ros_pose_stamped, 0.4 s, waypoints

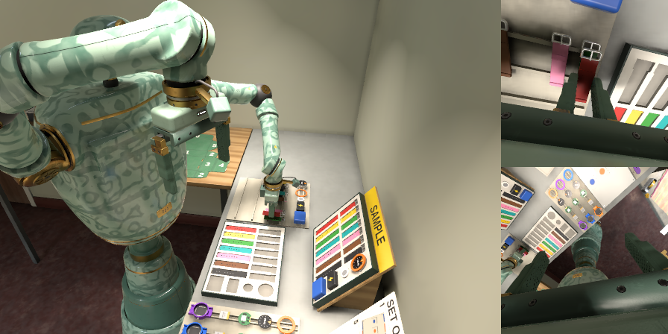R 464 -158 583, 3 0 -100, -10 -99 0, 110. L 324 355 50, 0 0 -100, 40 -92 0, 21. Base. Camera 790 -491 885, -46 70 -55, 83 55 -1
right_pose: {position: {x: 0.4635, y: -0.1576, z: 0.5827}, orientation: {x: -0.998, y: 0.052, z: -0.016, w: 0.001}}
right_gripper: {position: 0.1100}
left_pose: {position: {x: 0.3242, y: 0.3546, z: 0.0499}, orientation: {x: -0.979, y: -0.204, z: 0.000, w: 0.001}}
left_gripper: {position: 0.0208}
base: {forward: 0.0000, left: 0.0000, turn_left: 0.000}

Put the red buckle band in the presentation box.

right_pose: {position: {x: 0.4632, y: -0.1580, z: 0.5832}, orientation: {x: -0.998, y: 0.052, z: -0.016, w: 0.002}}
left_pose: {position: {x: 0.3490, y: 0.2851, z: 0.0466}, orientation: {x: -0.979, y: -0.202, z: 0.004, w: 0.002}}
left_gripper: {position: 0.0112}
